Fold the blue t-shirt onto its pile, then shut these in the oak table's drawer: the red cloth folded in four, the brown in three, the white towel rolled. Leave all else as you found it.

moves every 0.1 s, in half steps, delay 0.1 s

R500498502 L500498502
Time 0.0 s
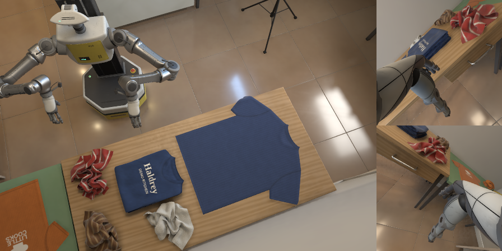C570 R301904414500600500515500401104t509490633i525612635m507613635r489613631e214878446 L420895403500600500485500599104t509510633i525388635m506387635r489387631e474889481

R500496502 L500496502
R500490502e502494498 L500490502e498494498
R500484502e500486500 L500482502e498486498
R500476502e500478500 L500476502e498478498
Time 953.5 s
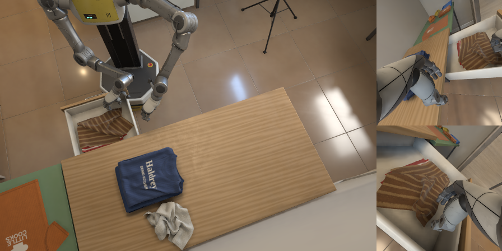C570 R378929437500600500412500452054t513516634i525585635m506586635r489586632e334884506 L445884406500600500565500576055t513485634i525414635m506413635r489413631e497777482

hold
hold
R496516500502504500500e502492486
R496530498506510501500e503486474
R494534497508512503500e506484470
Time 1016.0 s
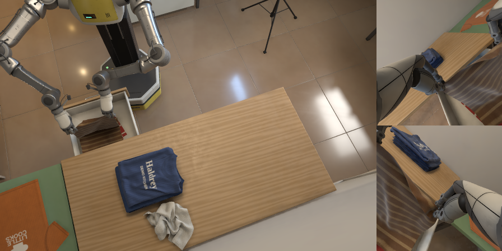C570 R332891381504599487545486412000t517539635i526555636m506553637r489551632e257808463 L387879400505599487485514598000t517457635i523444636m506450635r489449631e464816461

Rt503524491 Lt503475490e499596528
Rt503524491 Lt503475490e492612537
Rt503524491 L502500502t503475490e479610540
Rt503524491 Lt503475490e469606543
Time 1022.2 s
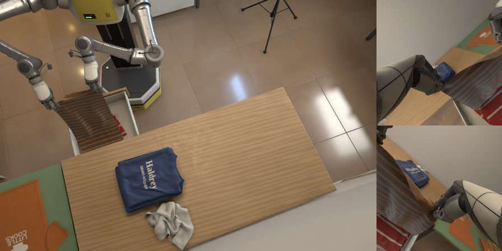C570 R326838398508597477545476414000t517539635i526555636m506553637r489551632e240775481 L381826417508597477485524596000t517457635i523444636m506450634r489449631e457813458

Rt503524491 Lt503475490
Rt503524491 Lt503475490
Rt503524491 Lt503475490
Rt503524491 Lt503475490
Rt503524491 Lt503475490
Rt503524491 Lt503475490
R502498504t503524491 L502498504t503475490
R498498514t503524491 L499498512t503475490e504486498
R495498524t503524491 L498498518t503475490e506480499
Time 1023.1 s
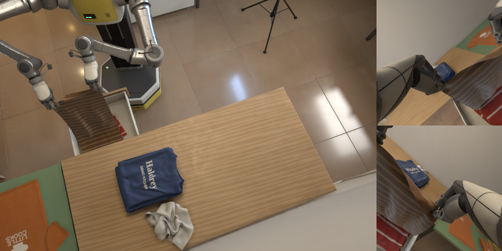C570 R326838398508597477545476414000t517539635i526555636m506553637r489551632e239775481 L381826417508597477485524596000t517457635i523444636m506450634r489449631e457813458

R493498527t503524491 L498498520t503475490e506480499
R495498526t503524491 L496498520t503475490e504476497
R495500526t503524491 L496500520t503475490e504476497
R493502523t503524491 L498502518t503475490e504480498
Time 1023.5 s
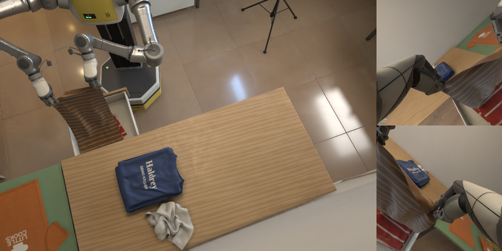C570 R325838404508597477545476414000t517539635i526555636m506553637r489551632e237775485 L380827421508597477485524596000t517457635i523444636m506450634r489449631e458808458

R495510522t503524491 L498508518t503475490e504476498
R498518520t503524491 L496518520502500502500t503475490e506478501
R498522518502500500500t503524491 L496522520t503475490e508478501
R498524516t503524491 L496522520502502500500t503475490e502470498
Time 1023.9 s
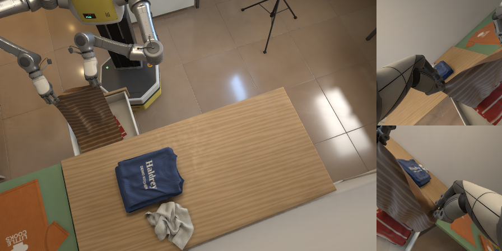C570 R323841408508597477544476414000t517539635i526555636m506553637r489551632e235776487 L378829424507597477485524596000t517457635i523444636m506450635r489449631e458803457

R496526516502500502500t503524491 L496524520t503475490e502472498
R496520516502500502500t503524491 L496520518502500500500t503475490e498470498
R498520518502500500500t503524491 L496520518t503475490e496472498
R498522518t503524491 L498522520504500502500t503475490e500474500
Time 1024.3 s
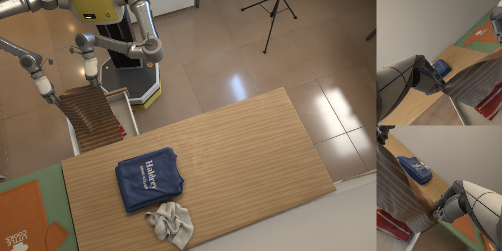C570 R322847411507597479545478413000t517539635i526555636m506553637r489551632e234779488 L377835428508597478485523596000t517457635i523444636m506450635r489449631e458797457

R496522518502500500500t503524491 L498522520t503475490e498472500
R498522516t503524491 L498522520t503475490e492472499
R498522516t503524491 L496520520502500500500t503475490e492472497
R498522514502500500500t503524491 L496522516t503475490e488476499
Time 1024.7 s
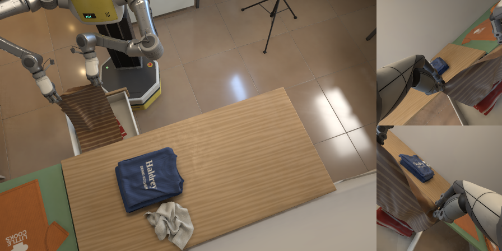C570 R321853414507598480544479413000t517539635i526555636m506553637r489551632e232782489 L376841432507598480485521597000t517457635i523444636m506450635r489449631e457789456

R500520504t503524491 L499520506t503475490e494482499
R505516493t503524491 L504514497t503475490e498484502
R510512483t503524491 L510512487502500500500t503475490e508478503
R513510477502500502500t503524491 L513510479t503475490e514488504
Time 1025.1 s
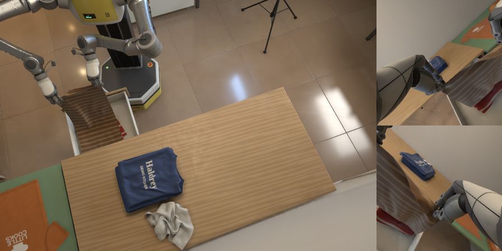C570 R321857413507598481544480413000t517539635i526555636m506553637r489551632e233785487 L376845431507598481485520597000t517457635i523444636m506450635r489449631e456785457

R511508473t503524491 L511508475502500502500t503475490e516500504
R511510475t503524491 L511512477t503475490
R511514477502500500500t503524491 L511514479502500500500t503475490
R508516481t503524491 L508516481t503475490
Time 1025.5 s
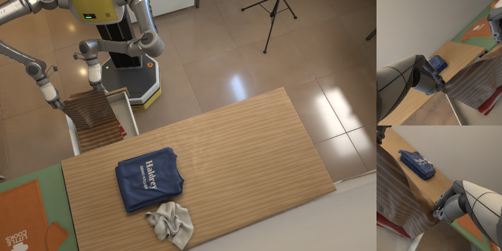C570 R323860408506598482545481413000t517539635i526555636m506553637r489551632e236786483 L378848426506598482485519597000t517457635i523444636m506450635r489449631e458785457

R508518481t503524491 L508518483502502502500t503475490
R508520481500500500500t503524491 L510520483t503475490
R510520483t503524491 L510522481t503475490
R510518483502500502500t503524491 L510520481t503475490
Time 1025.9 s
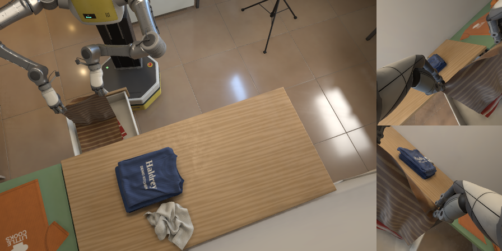C570 R325865402506598483545482412000t517539635i526555636m506553637r489551632e240790478 L380853421506598483485517597000t517457635i523444636m506450635r489449631e460789458

R508520481t503524491 L508520483502500500500t503475490
R508518481t503524491 L510520481t503475490e510528501
R508520483500500500500t503524491 L508520481500500502500t503475490e510528501
R508518481t503524491 L508520483500500502500t503475490
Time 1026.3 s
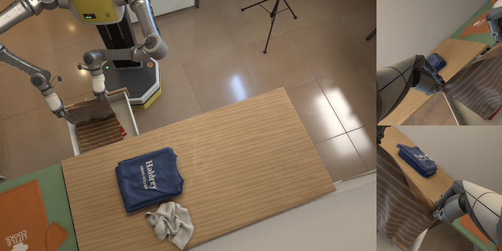C570 R326869398505599485545484412000t517539635i526555636m506553637r489551632e242792475 L381857417506599485485516598000t517457635i523444636m506450635r489449631e461792458

R510518481500500500500t503524491e521510478 L510520483t503475490
R508520481502500500500t503524491 L510520481t503475490
R508520483t503524491 L510520481502500502500t503475490
R508518483t503524491 L508520481t503475490
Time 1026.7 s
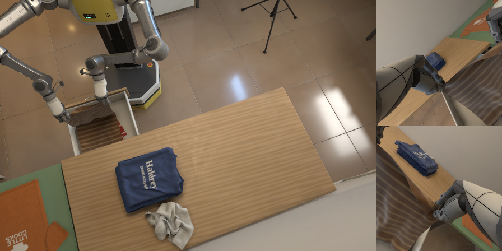C570 R328874394505599486545485412000t517539635i526555636m506553637r489551632e246795471 L383862413505599485485515598000t517457635i523444636m506450635r489449631e463795458

R510518481500500502500t503524491 L508518481t503475490
R508520481t503524491 L508520483500500500500t503475490
R508520481502500500500t503524491 L510520483t503475490
R508516485t503524491 L510518485502500500500t503475490
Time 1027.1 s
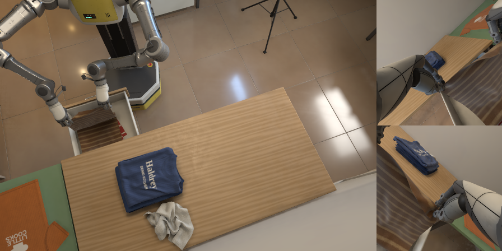C570 R330879389505599487545486412000t517539635i526555636m506553637r489551632e249798468 L384867408505599486485514598000t517457635i523444636m506450635r489449631e463799458

R507508493t503524491 L507510491t503475490
Rt503524491 Lt503475490
Rt503524491 Lt503475490
Rt503524491 Lt503475490
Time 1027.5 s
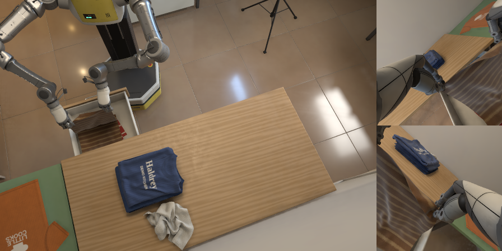C570 R330881387505599487545487412000t517539635i526555636m506553637r489551632e252800466 L385869406505599487485513598000t517457635i523444636m506450635r489449631e463800459

Rt503524491 Lt503475490
Rt503524491 Lt503475490
Rt503524491 Lt503475490
Rt503524491 Lt503475490
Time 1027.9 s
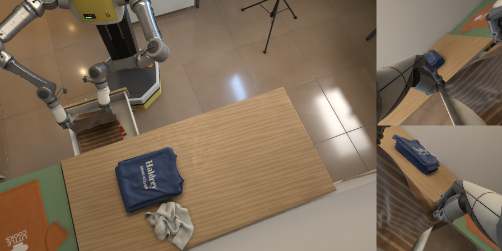C570 R330881387505599487545486412000t517539635i526555636m506553637r489551632e251800466 L385869406505599487485513598000t517457635i523444636m506450635r489449631e463800459

Rt503524491 Lt503475490
Rt503524491 Lt503475490
Rt503524491 Lt503475490
Rt503524491 Lt503475490
Rt503524491 Lt503475490
Rt503524491 Lt503475490
Rt503524491 Lt503475490
R502502498t503524491 L502502500t503475490
R505512489t503524491 L505512491t503475490
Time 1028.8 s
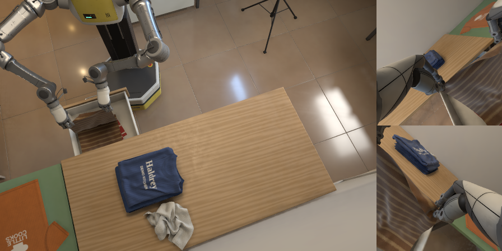C570 R330881387505599487545486412000t517539635i526555636m506553637r489551632e251800466 L385869406505599487485513598000t517457635i523444636m506450635r489449631e463800459

R508522481t503524491 L508522481t503475490e496512500
R511526479t503524491 L511526479t503475490e496514500
R511524479t503524491 L511526479t503475490e496516500
R510524481t503524491 L510526481t503475490e494518499
